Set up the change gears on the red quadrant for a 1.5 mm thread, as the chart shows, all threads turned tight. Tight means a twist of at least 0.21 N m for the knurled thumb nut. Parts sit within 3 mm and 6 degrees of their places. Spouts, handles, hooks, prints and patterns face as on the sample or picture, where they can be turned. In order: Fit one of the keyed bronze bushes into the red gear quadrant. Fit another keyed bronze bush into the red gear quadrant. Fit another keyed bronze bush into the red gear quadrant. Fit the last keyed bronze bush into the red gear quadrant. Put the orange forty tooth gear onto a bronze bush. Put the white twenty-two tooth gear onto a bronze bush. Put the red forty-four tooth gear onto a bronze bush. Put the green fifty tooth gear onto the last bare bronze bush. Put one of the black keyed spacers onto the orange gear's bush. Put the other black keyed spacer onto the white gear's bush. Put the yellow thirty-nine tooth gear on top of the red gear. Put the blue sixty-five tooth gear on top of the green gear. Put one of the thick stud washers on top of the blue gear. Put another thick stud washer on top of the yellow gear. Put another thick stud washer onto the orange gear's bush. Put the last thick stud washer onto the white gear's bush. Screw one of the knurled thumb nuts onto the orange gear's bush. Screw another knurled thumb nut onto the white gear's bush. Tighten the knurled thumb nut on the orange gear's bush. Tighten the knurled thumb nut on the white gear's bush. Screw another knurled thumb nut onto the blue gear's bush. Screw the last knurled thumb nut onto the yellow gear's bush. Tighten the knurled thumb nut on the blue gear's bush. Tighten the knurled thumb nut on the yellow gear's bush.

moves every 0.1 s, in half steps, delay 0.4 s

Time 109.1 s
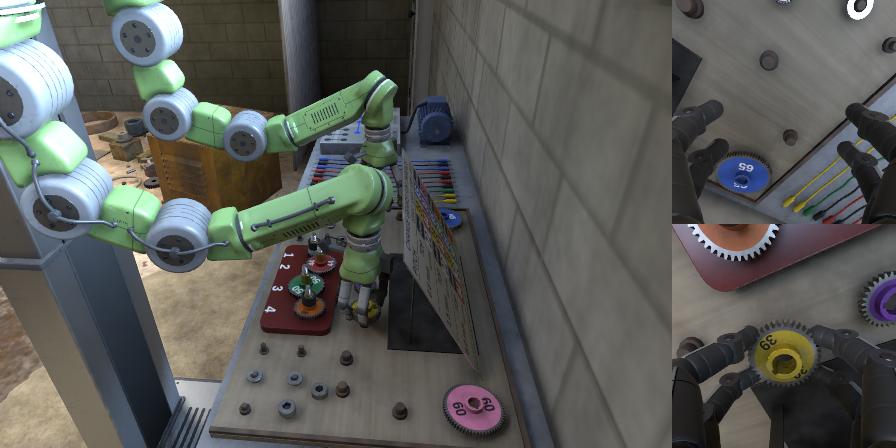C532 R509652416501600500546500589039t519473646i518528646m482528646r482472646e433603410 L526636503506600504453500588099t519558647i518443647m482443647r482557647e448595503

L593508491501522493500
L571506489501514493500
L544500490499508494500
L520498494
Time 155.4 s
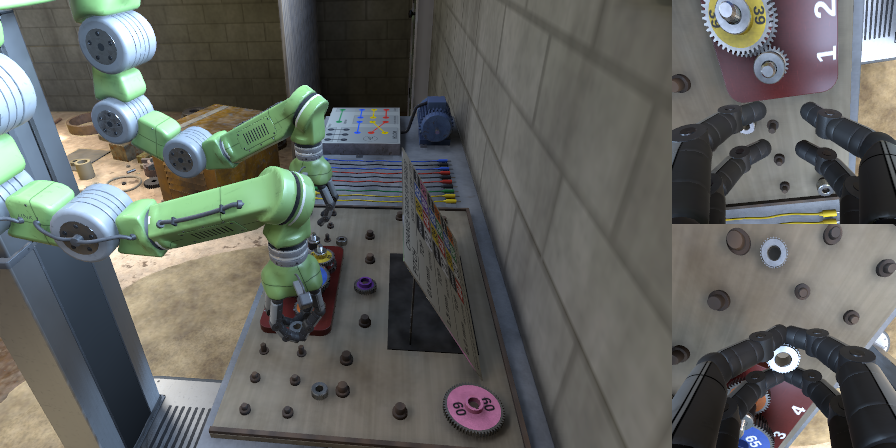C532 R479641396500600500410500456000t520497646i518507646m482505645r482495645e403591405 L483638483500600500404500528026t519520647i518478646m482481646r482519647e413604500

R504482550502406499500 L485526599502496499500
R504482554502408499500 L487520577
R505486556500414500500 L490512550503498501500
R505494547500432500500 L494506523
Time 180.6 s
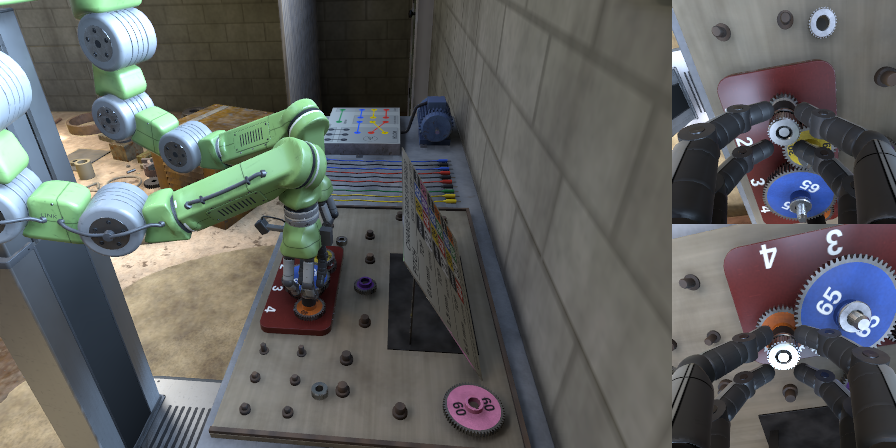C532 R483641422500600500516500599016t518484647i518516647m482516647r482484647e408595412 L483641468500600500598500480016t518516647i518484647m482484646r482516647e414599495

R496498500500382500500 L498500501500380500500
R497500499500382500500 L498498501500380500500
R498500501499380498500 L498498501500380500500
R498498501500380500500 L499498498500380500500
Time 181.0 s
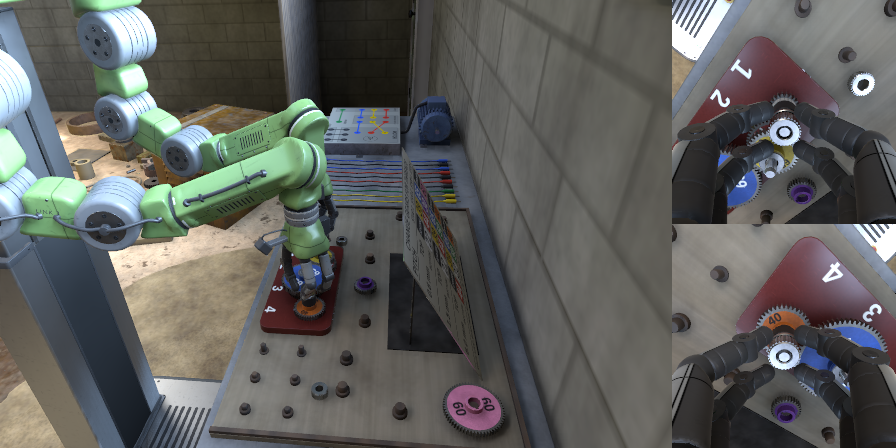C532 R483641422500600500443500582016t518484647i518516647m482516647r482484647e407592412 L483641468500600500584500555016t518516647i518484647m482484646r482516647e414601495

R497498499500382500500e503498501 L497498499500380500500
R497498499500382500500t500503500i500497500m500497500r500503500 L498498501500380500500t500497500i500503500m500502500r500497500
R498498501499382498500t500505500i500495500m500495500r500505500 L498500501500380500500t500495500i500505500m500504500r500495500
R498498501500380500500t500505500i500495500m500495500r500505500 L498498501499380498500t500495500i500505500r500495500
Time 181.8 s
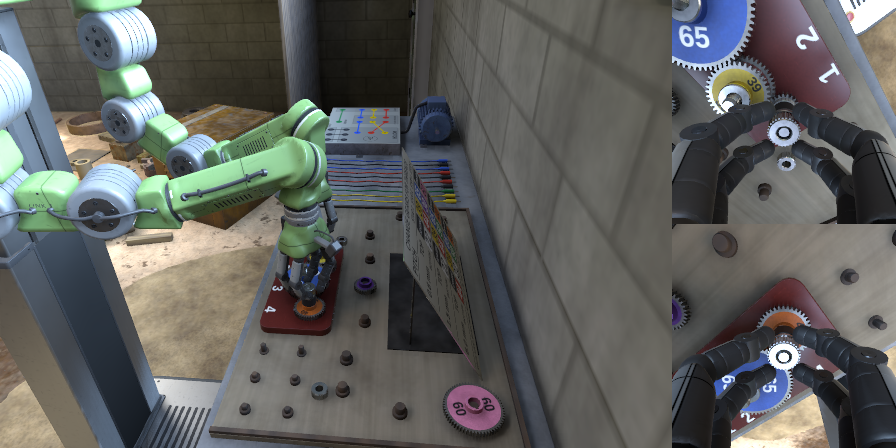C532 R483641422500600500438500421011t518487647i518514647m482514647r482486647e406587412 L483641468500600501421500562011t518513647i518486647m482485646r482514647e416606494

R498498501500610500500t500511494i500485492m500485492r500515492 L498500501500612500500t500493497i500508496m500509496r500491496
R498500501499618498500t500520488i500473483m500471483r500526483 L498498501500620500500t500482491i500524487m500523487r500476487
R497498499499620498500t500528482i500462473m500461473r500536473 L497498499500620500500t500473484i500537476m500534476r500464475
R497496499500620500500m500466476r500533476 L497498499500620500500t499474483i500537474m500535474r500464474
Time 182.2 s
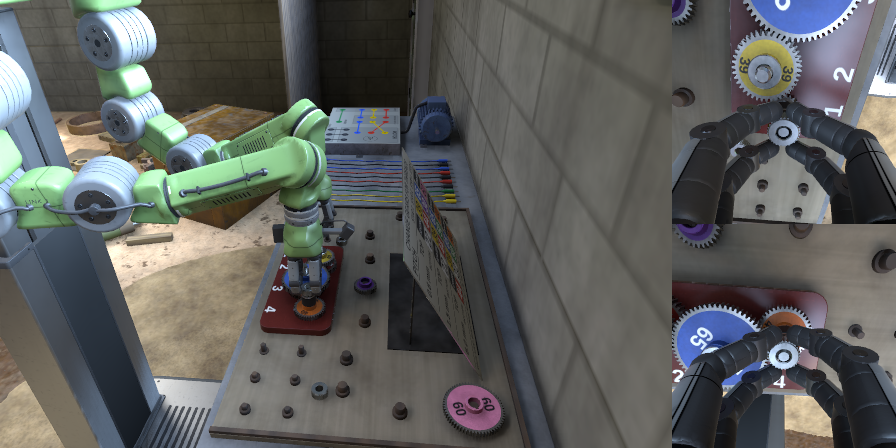C532 R482641422500600500493500400002t519491647i518510647m482509647r482490647e406584412 L483641468500600500400500507002t518509647i518491647m482489647r482510647e416606494

R498496501500620500500 L496496500500620500500t499479486m500533476
R498494501499618498500t499524485i500465475 L496496500500620500500i500536474
R498494501499618498500 L497496499500620500500
R498496501502618499500 L496496500500620500500
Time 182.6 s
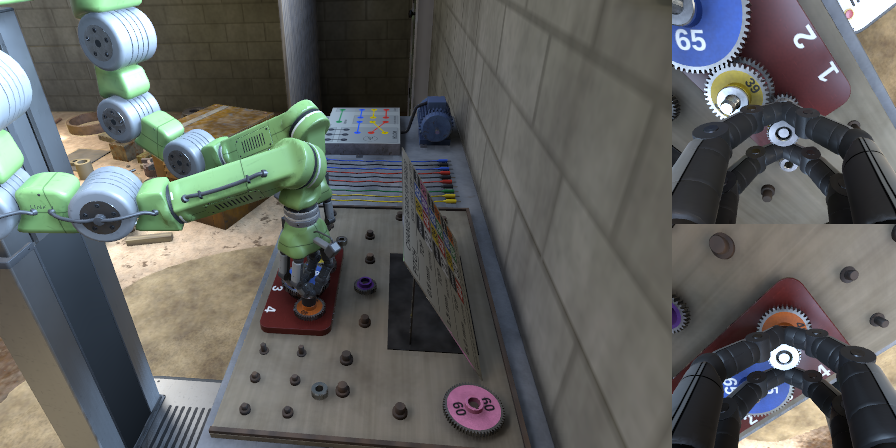C532 R482642422500600500421500439000t519496645i518506645m482504644r482496644e406589412 L483641468500600500440500580000t520501644i518495645m482496645r482504645e415603495

R497496499502620499500 L496496500500620500500
R497496499500620500500 L496496500500620500500
R497496499500618500500 L496496502500620500500
R497496499500618500500 L496496502500620500500
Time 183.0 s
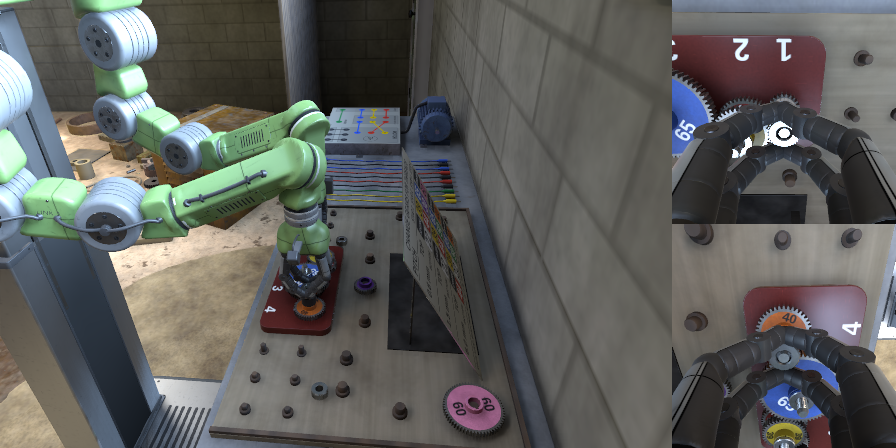C532 R482642422500600499403500523000t520496644i518506645m482504644r482496644e407594412 L483641468500600500524500597000t520500643i518494646m482496645r482504645e414599495

R497496499500618500500 L496496502500620500500
R498496501500618500500 L496496502499620498500
R498496501500620500500 L496498502499620498500i500538472
R497496499500620500500 L496498502500622500500
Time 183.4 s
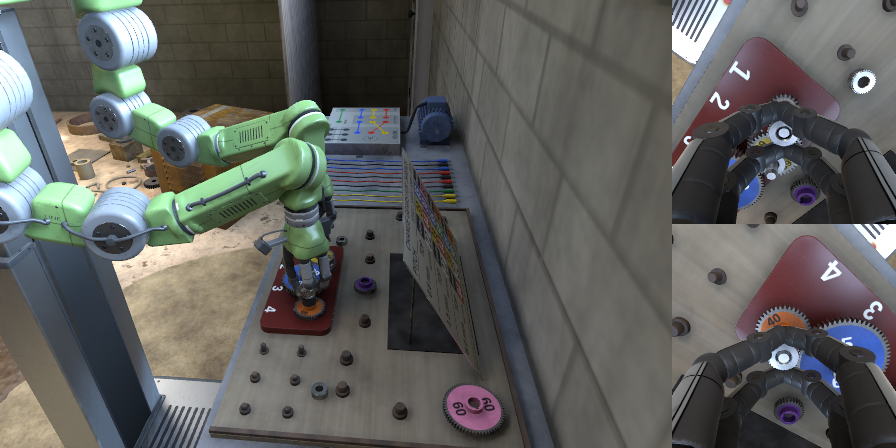C532 R482642422500600500456500590000t520496645i518506645m482504644r482496645e408598412 L483641468500600500591500542000t520499643i518493646m482495645r482505645e413595496

R497496499500618500500 L498498501500620500500
R498496501500618500500 L498498501500620500500
R498496501500618500500 L496496502500620500500
R496496502500620500500 L498496501500622500500t498482488
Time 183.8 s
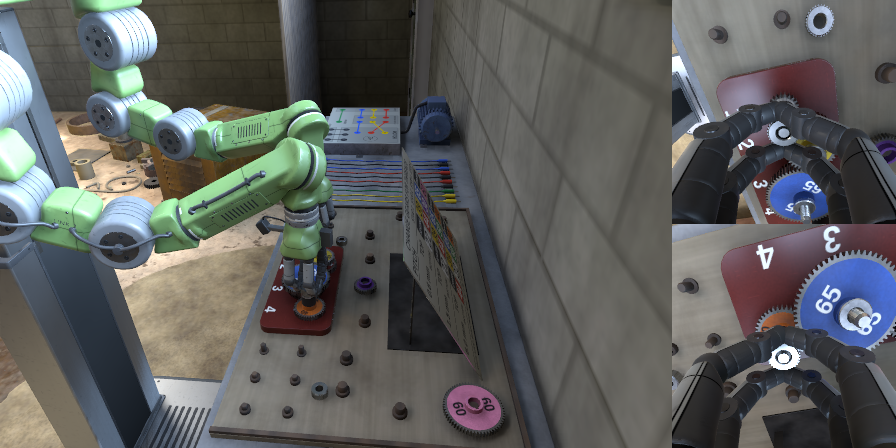C532 R483642422500600500541500591000t520496645i518506645m482504644r482495645e409603413 L483641468500600500590500455000t520499642i518492647m482496645r482505645e412591496

R496496502500620500500t499516490i500474484m500476484r500525484 L498498501498620501500t499490493i500530480m500524484r500474483
R498496501500610500500t499501498i500494496m500495496r500505496 L498496501498612501500t499505501i500510493m500505496r500494496
R498496501500570500500t499490501i500509501m500509501r500490501 L498496501500572500500t499516504i500495499m500491501r500509501
R496496502500528500500t499490502i500512502m500509502r500488502 Lt499517505i500492500m500489501r500511501
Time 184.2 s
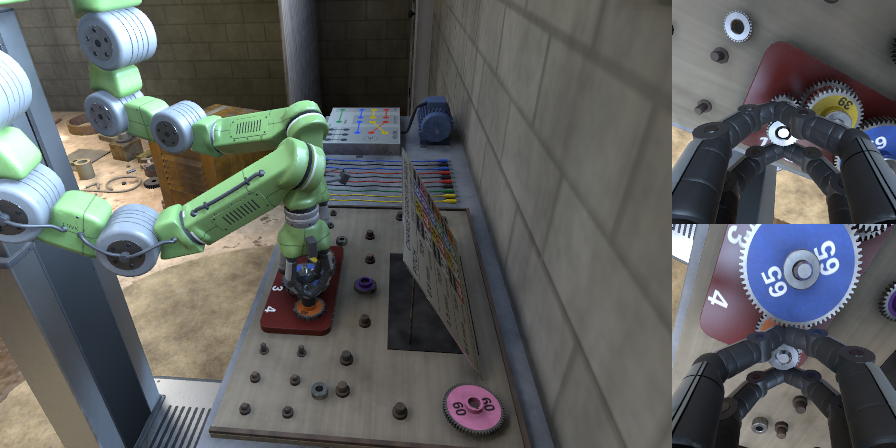C532 R483642422500600500596500526000t520496645i518506645m482504644r482495645e411607413 L483641468500600501521501402000t520498642i518491647m482496645r482505645e411586496

Ri500514503m500508502r500486503 Lt499516505i500490502m500489503r500511502
Rt499495501i500510502r500488503 L497498499500500500500t499508502i500492501m500492502r500508502
Rt500498500i500503501r500495501e487470498 L498500501t499502501i500497501m500497501r500503501e508552498
Ri500499500r500501500e487470498 Lt499499500m500500499r500499500e506554499
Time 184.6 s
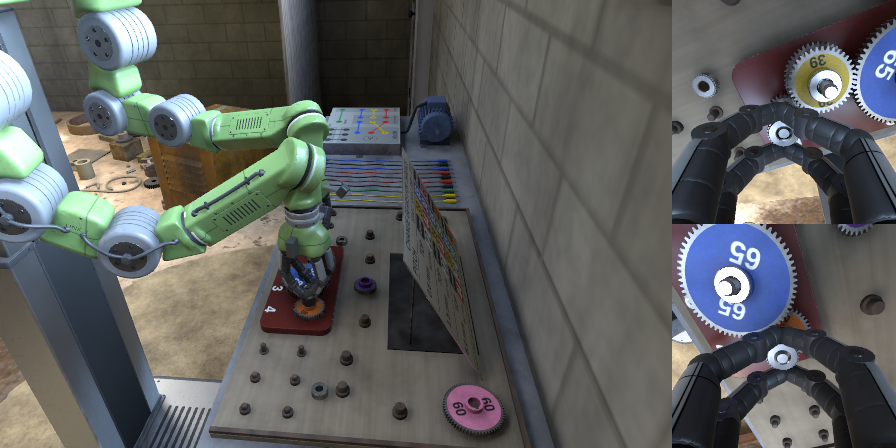C532 R483642422500600500589500455000t519491645i518505644m482508645r482495644e411607413 L483642469500600500449500414000t520502642i518493645m482494644r482507645e411583496

Rt500501500e487470498 Li500501500m500501500r500499500
Re487470498 Lm500501500
hold
Re487470498
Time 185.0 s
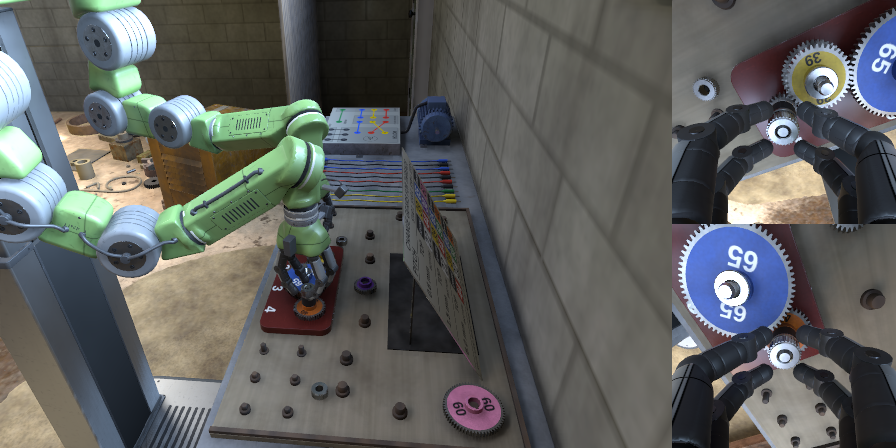C532 R482641422500600500588500453019t518483647i518518647m482516647r482481647e411607413 L483641468500600500447500415019t519518647i518483647m482483647r482517647e412587496

R496498500
R496496500 L496498502
Re486468499
Re487470498
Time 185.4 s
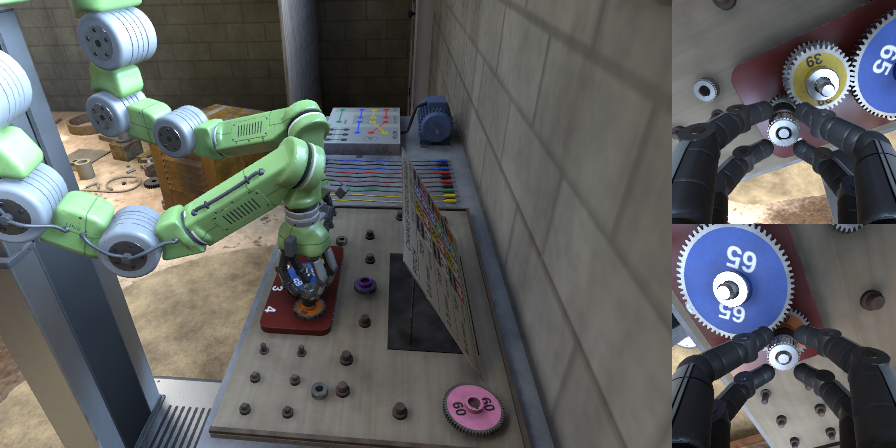C532 R483642422500600500588500453016t518484647i518517647m482516647r482484647e411607413 L483641468500600500448500415017t518516647i518483647m482484647r482516647e412590496

Re487470498
Re487470498
hold
hold
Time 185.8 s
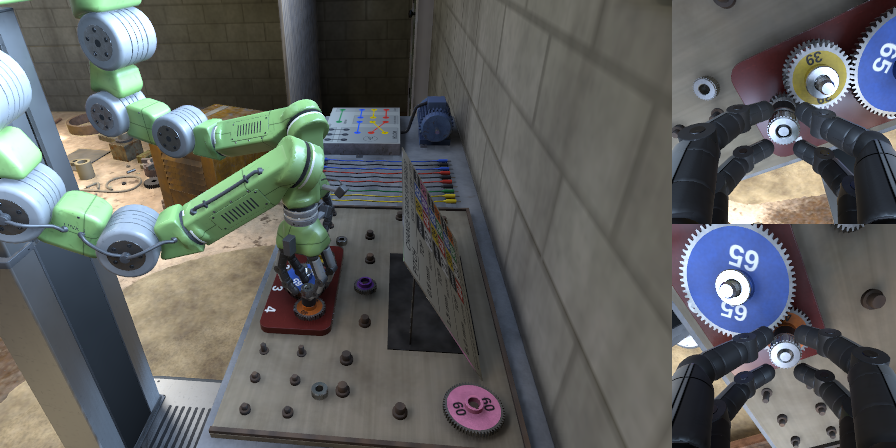C532 R482641422500600500588500453016t518484647i518516647m482516647r482484647e411606413 L483641468500600500448500415017t518516647i518483647m482484647r482516647e412590496

R497500499500452500500 L497500499500450500500
R497500499500402500500 L497500499500400500500
R497498499499382498500 L498498501499382498500
R498498501500384500500 L500498500501380497500
R498500501500382500500 L497498499500378500500
R498498501500382500500 L497498499500380500500
R497498499500384500500 L498498501500380500500
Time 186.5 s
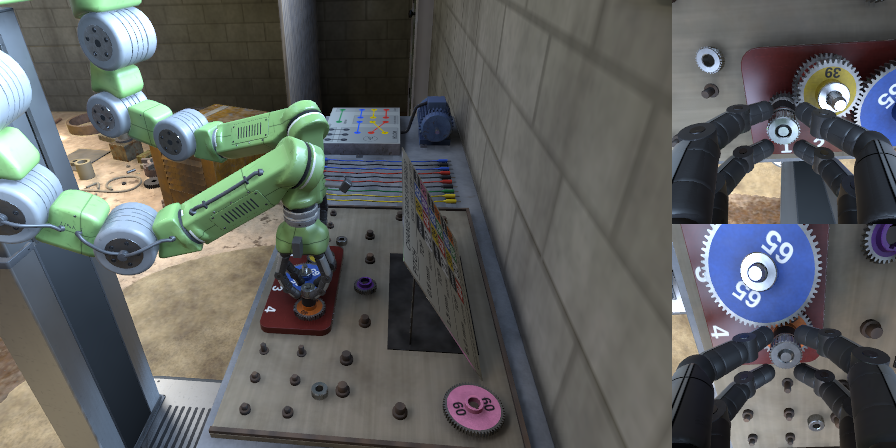C532 R482641422500600500600500497016t518484647i518516647m482516647r482484647e410605413 L483641468500600500491500400017t518516647i518483647m482484647r482516647e412592496

R498498501500384500500t500503500i500497500m500497500r500503500 L498500501500380500500
R498500501500382500500t500503499i500495498m500495498r500505498 L498498501500380500500
R498498501500382500500t500512495i500482493m500482493r500518493 L497498499500380500500
R497498499500382500500t500503500i500497500m500497500r500503500 L497498499500380500500
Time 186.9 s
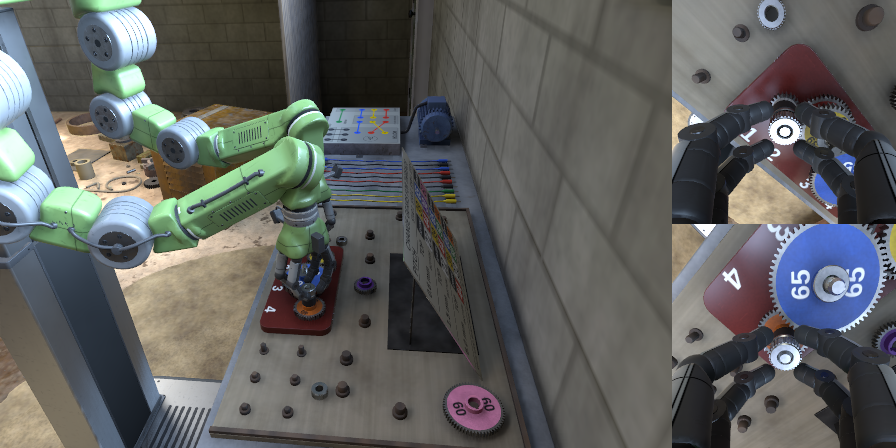C532 R482641422500600500567500574016t518484647i518516647m482516647r482484647e409602413 L483641468500600500572500431017t518516647i518483647m482484647r482516647e413596496

R496498500500398500500t500508497i500489496m500488495r500512495 L498500501500378500500
R496500500500480500500t500515492i500479488m500477487r500524487 L498498501500380500500
R496502502500566500500t500518491i500474485m500474485r500528484 L498498501500380500500
R496502500500610500500t500513494i500481490m500481490r500521489 L497498499500380500500
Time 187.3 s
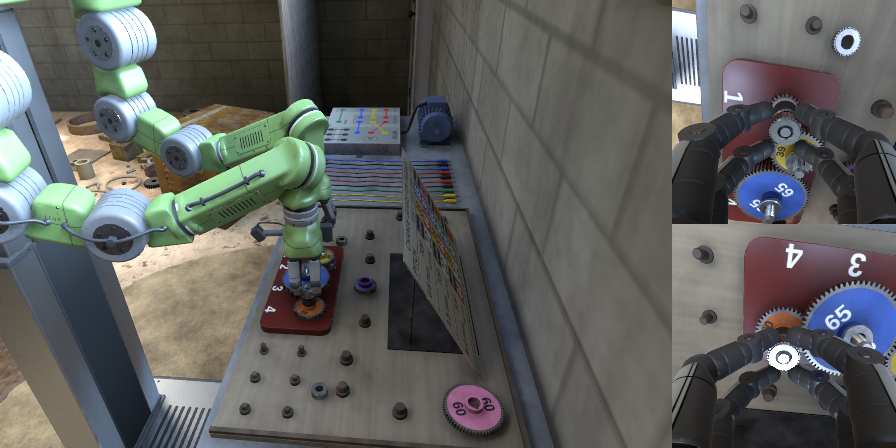C532 R482641422500600500486500599000t518491644i518507644m482509645r482491645e408598412 L483641468500600500599500513017t518516647i518483647m482484647r482516647e414601495

R496502500500620500500t500514493i500480489m500479489r500522488 L497500499500380500500
R496502500500620500500t499522487i500473482m500469480r500529480 L497500499500380500500
R496502500500620500500t499501502i500504505m500500503r500498504 L498498501500380500500
R496504500500622500500i500510505m500500503r500491505 L498498501500380500500
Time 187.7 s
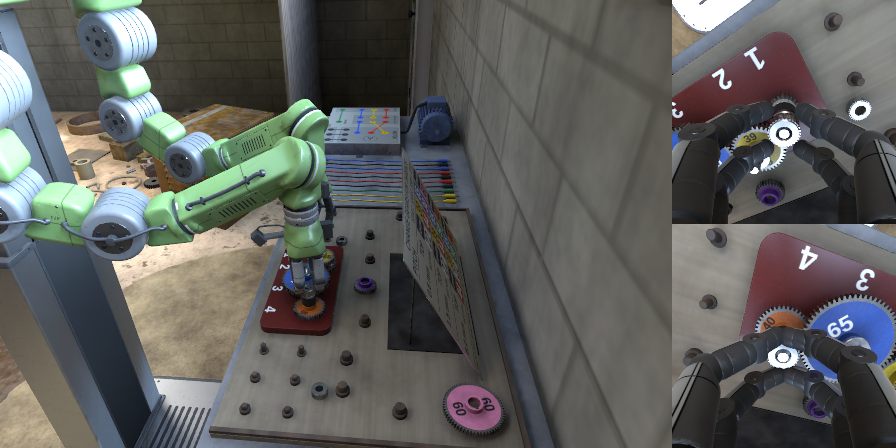C532 R482641422500600500488500599000t519494644i518504643m482505643r482495644e408598412 L483641469500600500552500585017t518516647i518483647m482484647r482516647e415605495

R495504498501622502500t500503501m500503501 L497498499500380500500t500497500i500504500m500503500r500496500
R496506500501622502500i500508505m500494498r500492504 L497500499500380500500t500494500i500506500m500505500r500494500
R496504500500622500500t500516493i500493498m500476489r500507498 L498500501500380500500m500505500
R498504501500620500500t500527485i500481489m500461478r500518489 L499498503500380500500t500494500i500506500m500503500r500494500
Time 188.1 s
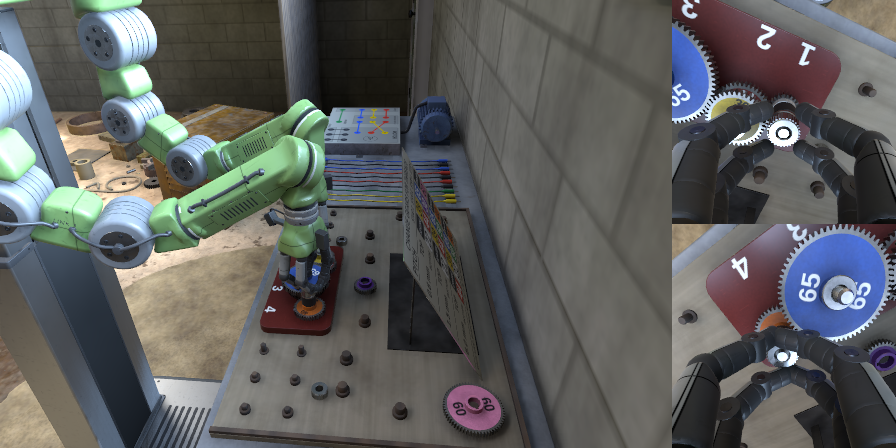C532 R483641422501600500568500573000t519490647i518498642m482510647r482502642e409602413 L483641468500600500466500594017t518516647i518483647m482484647r482516647e416607494

R497504499500600500500t500534478i500474480m500452467r500525480 L498498501500402500500t500494500i500506500m500500499r500494500
R497504499500552500500t500534479r500525480 L498498501499450498500t500494500i500501500r500494500
R497504499i500474480 L498498501499486498500t500493496i500511495m500512495r500489495
R497504499498504501500e488470499 Lt500484490i500525485m500528486r500476485e490462503
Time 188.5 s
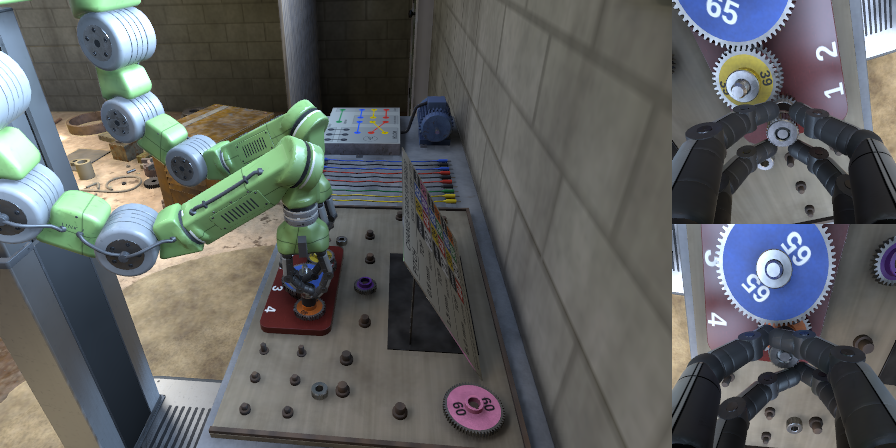C532 R482641422500600500600500495000t519487649i518495641m482515649r482507641e411606413 L483641468500600500406500533006t518511647i518488647m482487647r482511647e416606494

Rt500529483i500478484m500457473r500520484 Lt500475483i500537474m500539476r500465474
Rt500522488i500486491m500465481r500513491 L500498500t500475484i500538473m500537476r500465474
Rt500515492i500495497m500475488r500504497 Lt500477486i500535476m500534478r500467477
Rt500508496i500505502m500485494r500495502 Lt499481488i500531480m500529482r500471481
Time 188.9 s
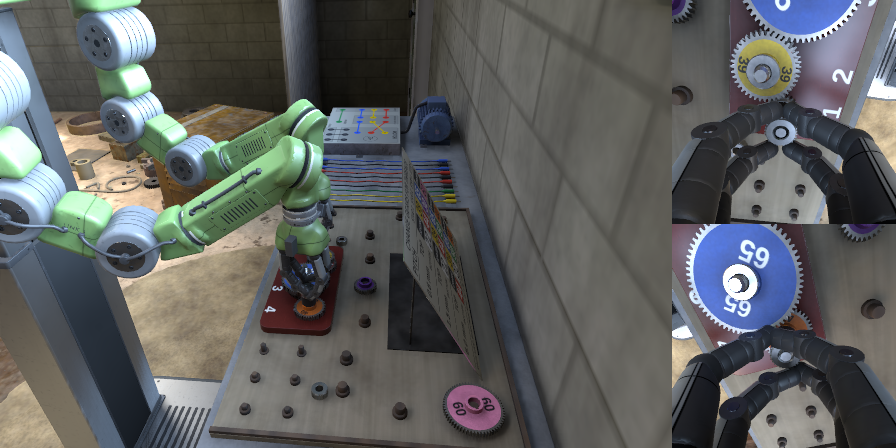C532 R482641422500600500593500463000t519488648i518495641m482515649r482507641e411607413 L483641468500600500400500499000t518506646i518492647m482489646r482506647e416607494

R498498501500500500500t500506498i500508504m500488496r500493504 L498498501t499484491i500527484m500525486r500475485
Ri500508504r500493504
hold
Lr500474484
Rt500506497
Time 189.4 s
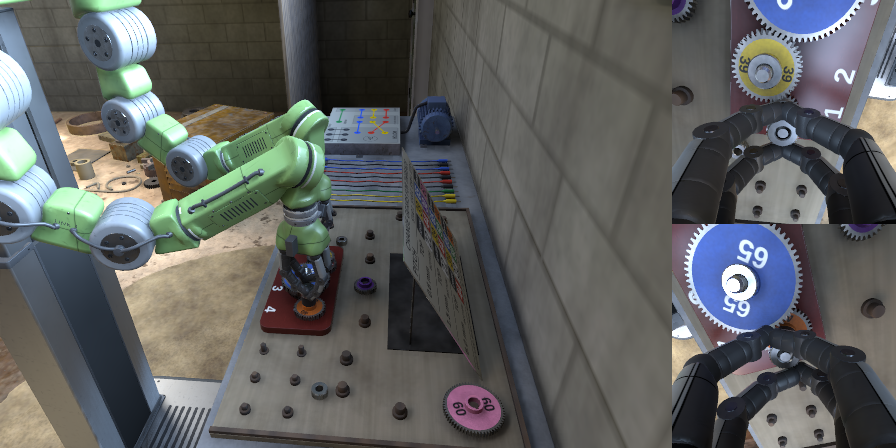C532 R482641422500600500593500462000t519486648i518496641m482515649r482506640e409603413 L483641468500600500400500500000t519504645i518494646m482494645r482504645e416607494

R498496501t500505497i500508503m500490495r500493503 L498500501500514500500
R498484501t500500498i500514504m500495497r500487504 L498500501500556500500
R498470496500500500500t500493499i500522505m500503498r500478505 L498498501500596500500t499483490i500529483m500526485r500473483
R500460487499494498500t500490500i500524504m500509499r500477504 L498498501500612500500t499480488i500532479m500530481r500470480
R500470470498488501500i500515502m500510500 L497498499500614500500t499477486i500535476m500533478r500467477
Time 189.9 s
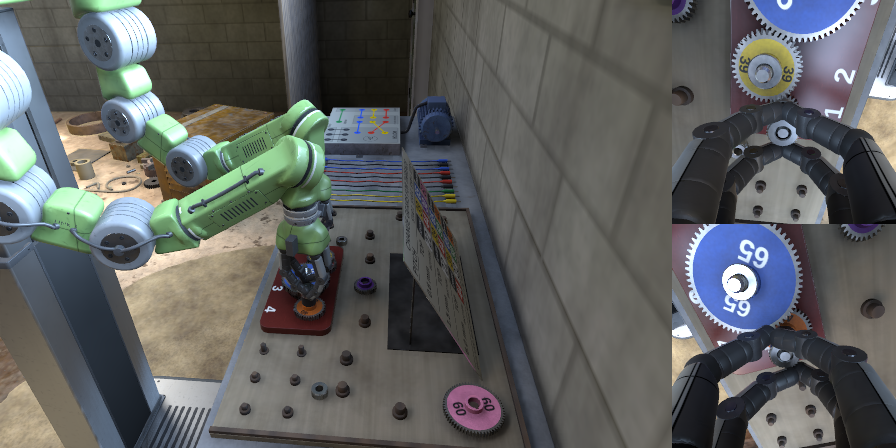C532 R482641422500600500593500463000t519487648i518497641m482514649r482505641e409603413 L483641468500600500400500501000t519504645i518494646m482494645r482504645e416607494

R504494444498480501500t500497500i500507501m500506500 L497498499500614500500t499476484i500537473m500535475r500465474
R510514420496472502500i500501501m500502500 L497498499500616500500
R510528408496464500500t500501500 L497498499500614500500m500534476
R509532407496460500500t500501500i500499500m500499500r500500501 L497498499500614500500
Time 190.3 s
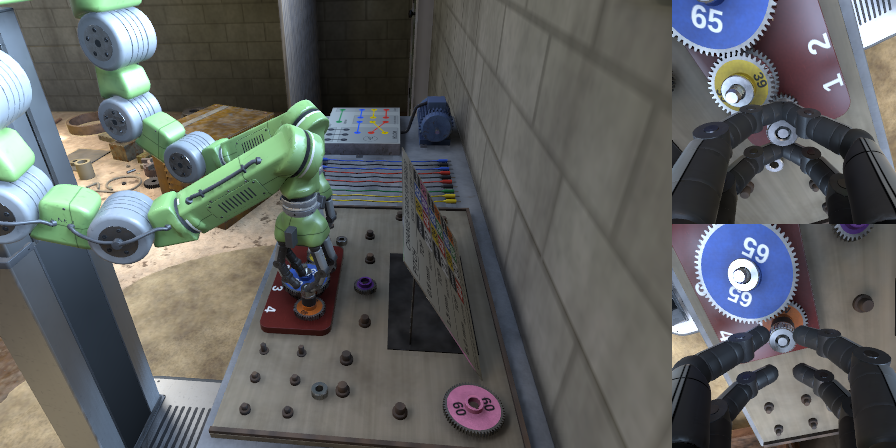C532 R482635420500600500594500466022t519480647i518518646m482517647r482484646e410599412 L483641469500600500423500564000t519503645i518494646m482494645r482504645e415605495

R508536408496458500500t500501500i500499500 L497498499500616500500
R508536408495460498500t500501500i500499500r500501500 L497498499500616500500t499478486i500536474
R509536409495464498500r500501500 L497498499500614500500
R509530418495472498500t500501500i500499500 L496498500500614500500t499479486
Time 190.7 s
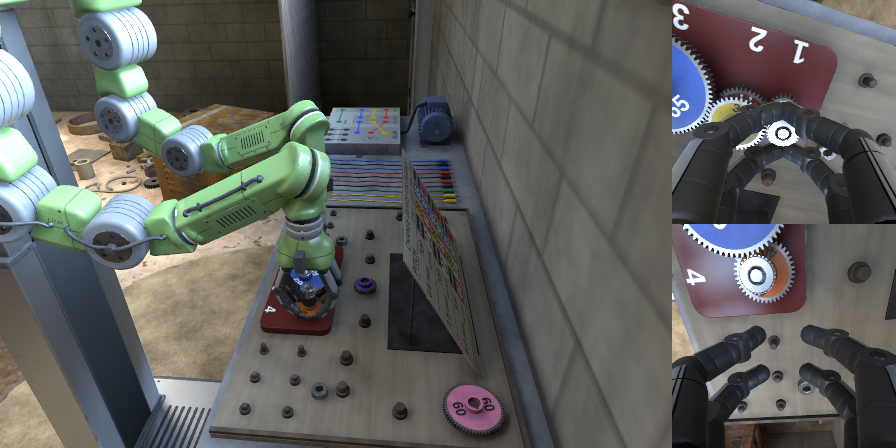C532 R485639403499600497599500488027t519478647i518522647m482521647r482479646e411599408 L483642469500600500498500600000t519502644i518495645m482495645r482504645e414601495

R505522441496482497500t500501500i500499500m500499500r500501500 L496498502500614500500
R501512463497490499500 L496498502500616500500
R498504483 L496498502500616500500i500537473
L496498502500614500500
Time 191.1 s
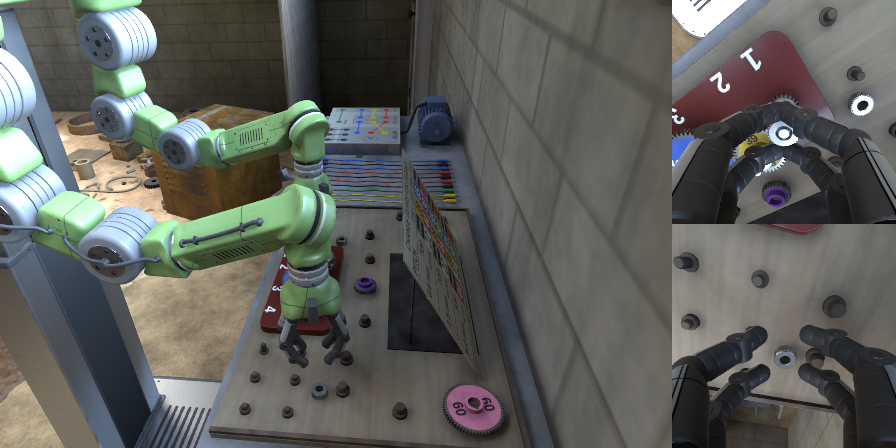C532 R487647383500600495599500516025t519480647i518521647m482520647r482480647e412601402 L483642468500600500574500568000t520501643i518494646m482495644r482505645e413597496

L496498502500616500500
L496498502500616500500
L498498501499616498500t498482488m500534476
L498498501499614498500
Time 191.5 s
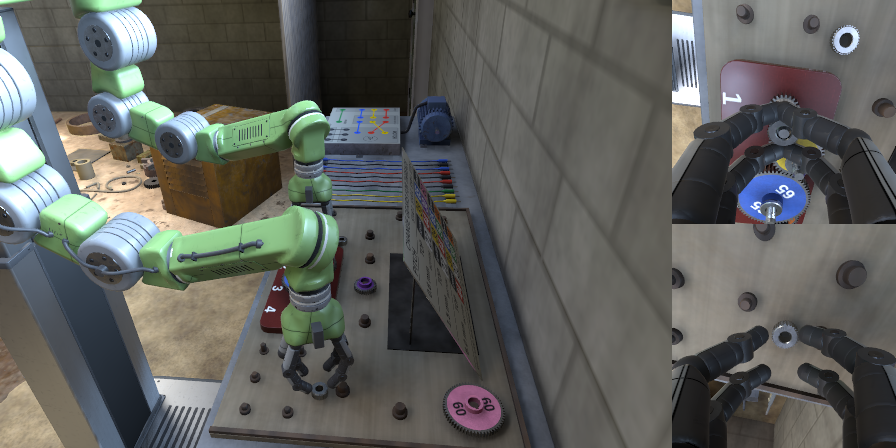C532 R488650376501600494597500522023t519480647i518520647m482519647r482480647e413602398 L483642468500600500599500489000t520500643i518493646m482495644r482505645e412593496

L496498502500614500500
L498500501500614500500t499483489i500537473m500533477r500466475
L498500501498616501500t499492495i500526483m500521487r500478486
L498498501500602500500t499508502i500506495m500502498r500498497
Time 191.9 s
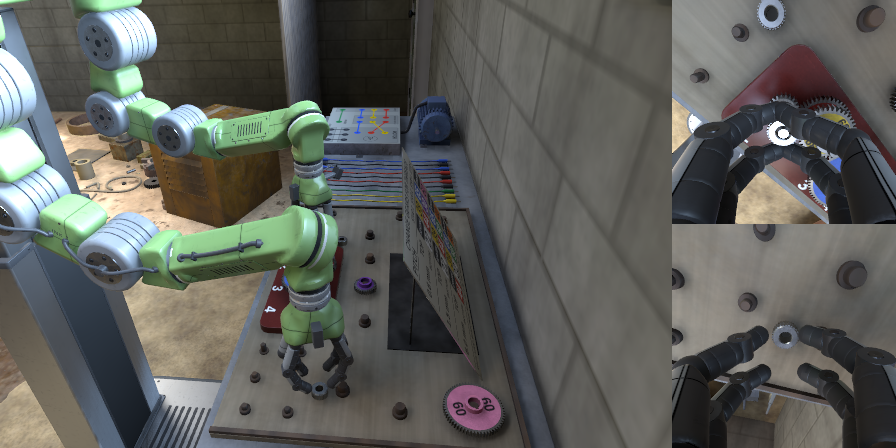C532 R488650376501600493598500522023t519480647i518520647m482519647r482480647e413602398 L483642468500600500557500417000t520499642i518493647m482495644r482504645e412589496

L498498501500558500500t499517505i500493499m500490502r500511501
Li500491500m500490502
L497498499t499516504i500489501m500490502r500511502
L496498502500500500500t499506501m500493501
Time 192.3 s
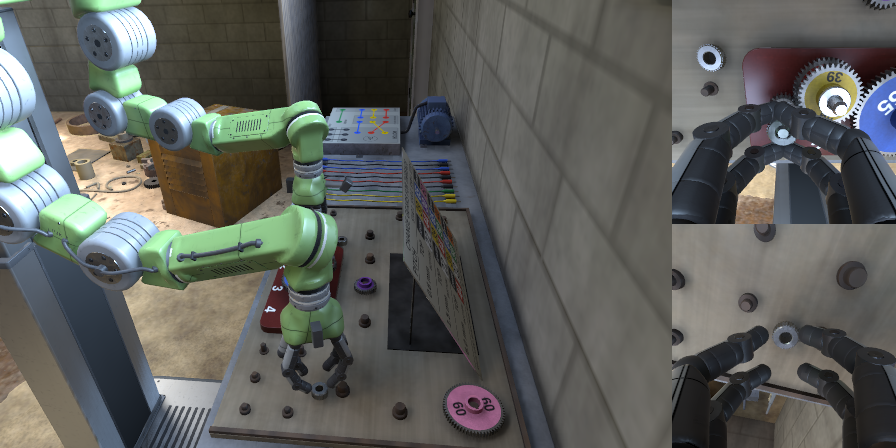C532 R488650376501600493598500522023t519480647i518520647m482519647r482480647e413602399 L483642468500600500476500403000t520499642i518491647m482495645r482505645e411585496

R498498501 Lt499501500i500498500m500498500r500502500
L498500501i500501500
Lm500501500r500499500
Re494470501 Le508546498
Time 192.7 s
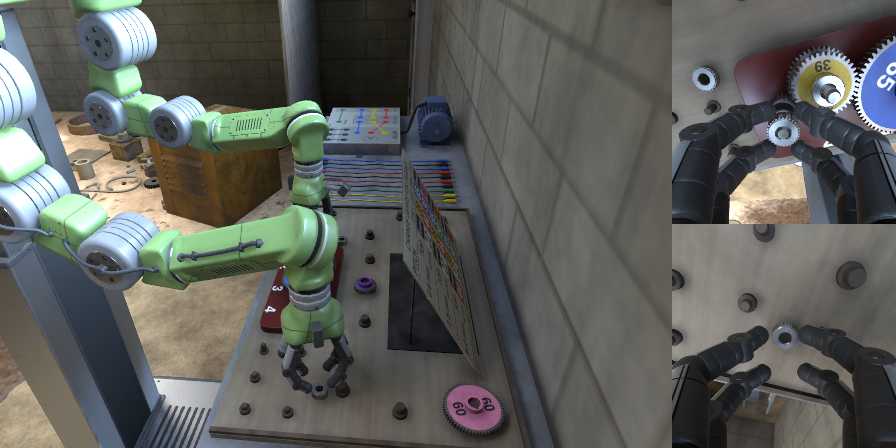C532 R488650376501600493598500522023t519480647i518520647m482519647r482480647e413602399 L483642468500600500461500408016t519516646i518484646m482485646r482516646e411584496

R501498502
hold
hold
hold
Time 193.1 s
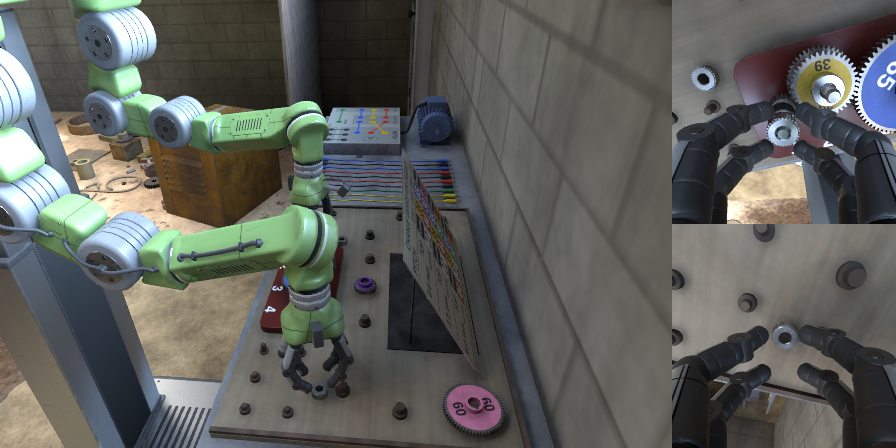C532 R488650376501600493598500522023t519480647i518520647m482519647r482480647e413602399 L483642468500600500461500408016t518516646i518484646m482484646r482517646e411584496

R498516501 L498498501500450500500
R498534501499500498500 L498498501500402500500
R498540501 L498498501500382500500
R498534501t500503500i500497500m500497500r500503500 L498498501500382500500t500498500i500502500m500502500r500497500
R498520501t500505500i500495500m500495500r500505500 L498500501500382500500t500495500i500504500m500505500r500495500
